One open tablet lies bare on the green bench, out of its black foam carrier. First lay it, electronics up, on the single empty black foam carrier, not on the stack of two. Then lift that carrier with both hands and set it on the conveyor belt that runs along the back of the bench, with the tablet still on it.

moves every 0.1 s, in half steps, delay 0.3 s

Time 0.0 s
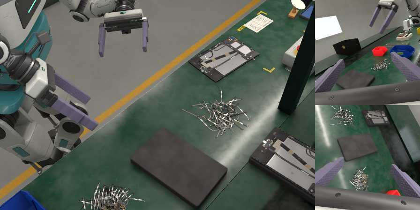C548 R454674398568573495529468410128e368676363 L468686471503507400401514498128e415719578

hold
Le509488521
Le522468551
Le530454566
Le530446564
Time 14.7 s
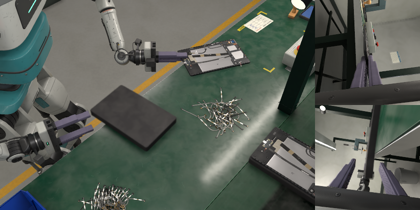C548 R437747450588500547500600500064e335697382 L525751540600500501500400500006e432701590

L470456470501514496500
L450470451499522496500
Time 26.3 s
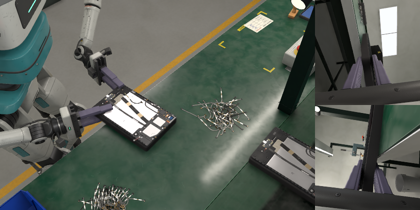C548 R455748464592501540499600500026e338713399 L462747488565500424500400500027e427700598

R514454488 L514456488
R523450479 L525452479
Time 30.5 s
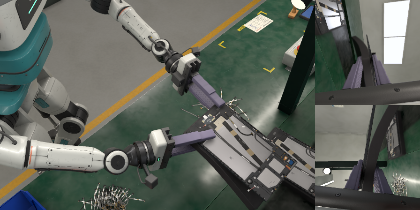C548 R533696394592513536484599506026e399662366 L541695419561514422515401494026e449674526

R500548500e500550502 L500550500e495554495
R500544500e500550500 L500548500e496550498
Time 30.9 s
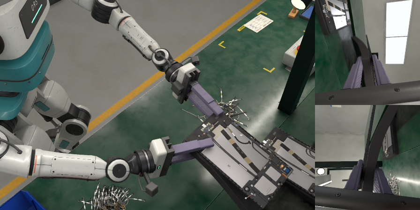C548 R533707394592513536484598506026e399671366 L541706419561514422515401494026e449684526

R500538500e498546500 L498540500e502544502
R500538500e500546500 L500540500e498546500
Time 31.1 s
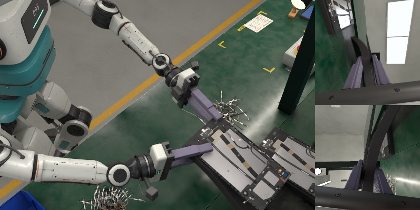C548 R533712394593513536484598506026e400677366 L541712419561514422515401494027e448689525

R500538500e500546500 L500540500e500544500
R500542500e500548500 L500544500e500546502
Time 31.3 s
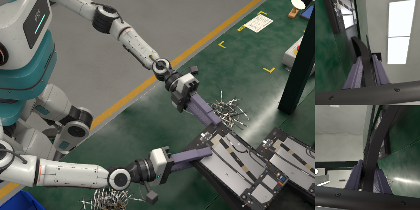C548 R533717394592513536484598506026e399682366 L541717419561514422515401494027e448694526

R500540500e500548500 L500542502e500546502
R500538500e500546500 L498542502e500542502
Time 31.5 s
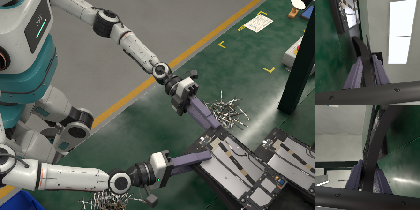C548 R533722394593513536484599506026e399686366 L541721419561514422515401494026e448699525

R500534500e500540500 L500536500e500538500
R500530498e498538500 L500530500e505532505
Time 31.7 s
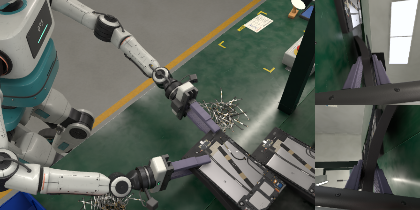C548 R533725394593513536484599506026e399691366 L541725419561514422515401494027e448704526

R500520500e496532498 L500522500e507522507
R500506500
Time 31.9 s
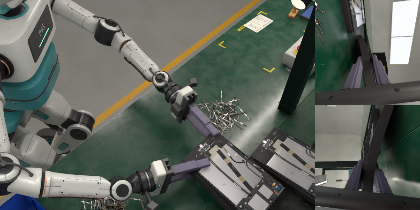C548 R533730394592513536484599506026e399696366 L541730419561514422515401494027e448709526

hold
hold
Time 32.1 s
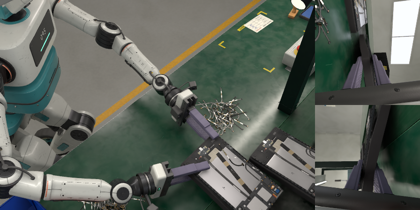C548 R533734394592513536484599506027e399700366 L541734419561514422515401494027e449712526

hold
hold
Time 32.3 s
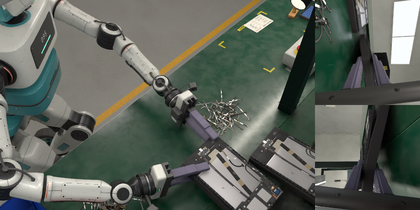C548 R533735394593513536484599506026e399702366 L541734419561514422515401494027e449713526

hold
R500504500496500499510 L498506500504500501500
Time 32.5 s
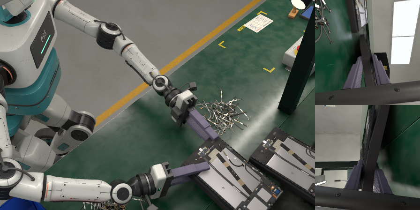C548 R533735394593513536484599506026e399702366 L541734419561514422515401494027e449713526

R502510500490498501514 L498512500508502501513
R504514502484498502500 L498516500514502502500
R507516505481498506532e518474504 L496516498518502502534
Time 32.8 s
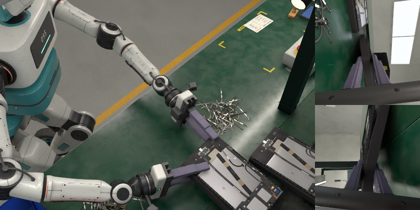C548 R533735394593513536484599506026e399702366 L541734419561514422515401494027e449713526

R507512505485498510500e521460507 L496514499520502505500
R508506501488498513516e519458507 L499508506517502506540
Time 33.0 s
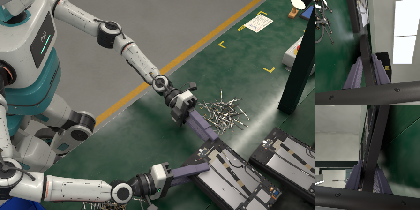C548 R533736394592514535483599504027e400701366 L541735419561516422515402492026e449712526

R508502503492500513500 L495500509513502508520
R508504501494504513500 L492504513513500510500
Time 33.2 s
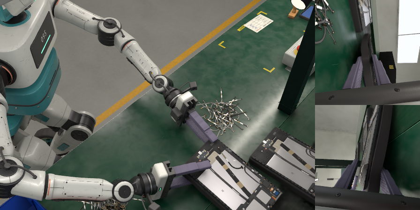C548 R533737395592518535482598497051e401699366 L540737419560521423516402486026e450707525

R504502499494508513500e515450512 L487500523511498507500
R499502494494512515500 L476498531507500505500
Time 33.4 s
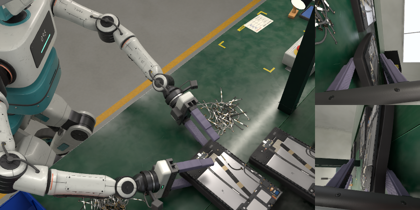C548 R534738395590525535477597491077e404694367 L540738419559528424518404478075e450701524

R487502488496514514500 L472494545505500505500
R476504481497514510503 L471486551504498502500
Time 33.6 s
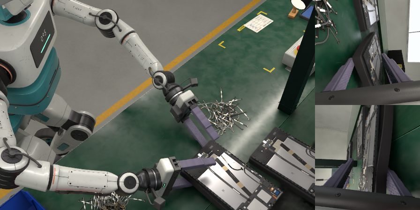C548 R535739396589530534472595489077e405690368 L539739420557534425521406474076e451696524

R465504471497514508500 L480478560502494500500
R459500471499514506500 L493476572500490500500
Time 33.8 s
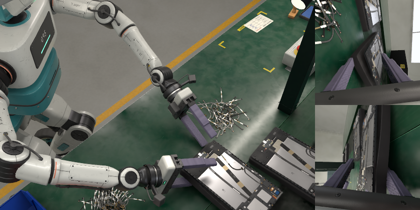C548 R535739395589535529466594489077e407685369 L537738424557537427523407471076e452688527

R457498470499514506500e454500480 L504472579498486500500
R457500472499516506500e452512480 L510472580498486500500e497456552
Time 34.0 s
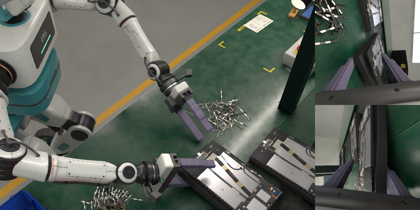C548 R533739393589539524462592490077e404683368 L534737429557538428524408470076e453679531

R458498482499520508496e452530480 L512472582498484498500e500468563
R461492493501524506492e458538482 L513472584498484498500e500476566
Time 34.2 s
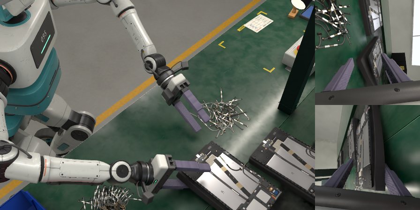C548 R528739390589541519460591491077e400682366 L533734437560538430525408471076e452671536

R465486508503530506500e475534491 L511472584498484498500e499482568
R467484520503536504484 L512472580498484498500e499490570
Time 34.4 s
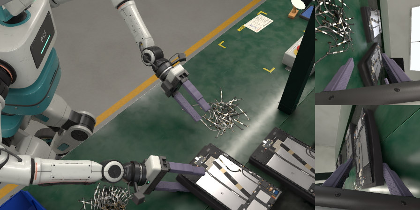C548 R524739386589543513458590494080e394684364 L534731446564537433526407473076e452666541

R470486532501538506500 L509478568498486498500e497492558
R475490539501538506496 L508484547498490498500e497498540
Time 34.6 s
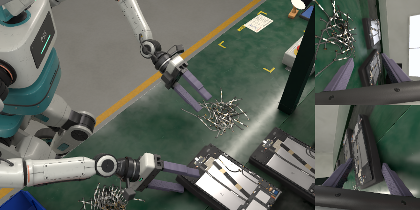C548 R519739386589545505455589498080e389688362 L535728455569536437527407476076e452663549

R492500547503536508500e573514526 L505492523e499500522
R507508553503536510492e594546540 Le499500506
